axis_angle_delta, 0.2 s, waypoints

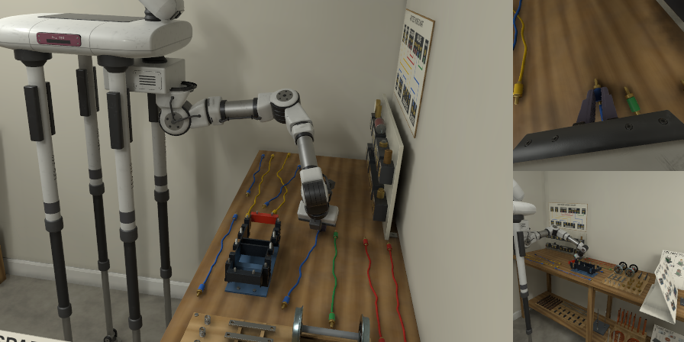R 739 -142 16, 11 63 -77, 99 -16 0, 12. Base. Camera 740 -1475 717, -14 92 -37, 98 17 4

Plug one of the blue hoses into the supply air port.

position: 0.2 0.1 1.0; rotation: -0.69 -0.64 -0.33 0.3; gripper: 0.0
base: 0.0 0.0 0.0
